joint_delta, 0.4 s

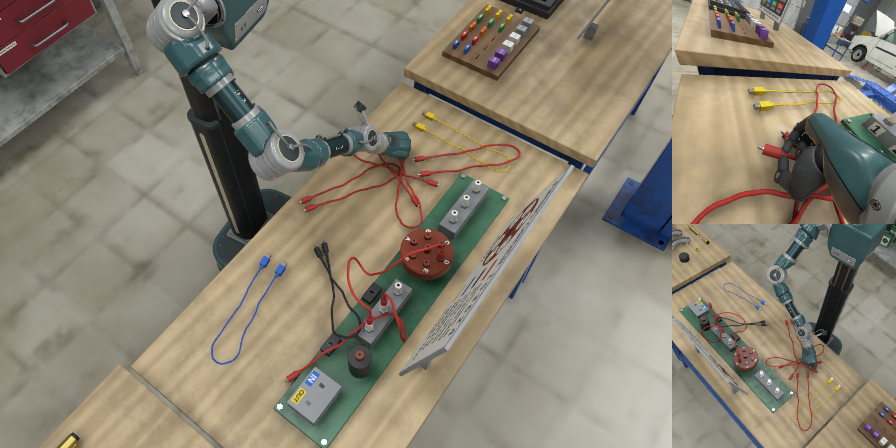R joints 47 12 -104 72 19 -19 70, 423 175 813, -16 29 -94, 76 64 7, 0, tips 17 35 106, 19 54 108, 7 45 62, -10 42 56, -22 42 51. Torso joints 890. Base. Camera 871 -848 2181, -29 44 -85, 87 49 -5

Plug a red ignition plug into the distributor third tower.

R584555499667521402514500t502510495i502491495m500500500r500501500l501500500 B500500500
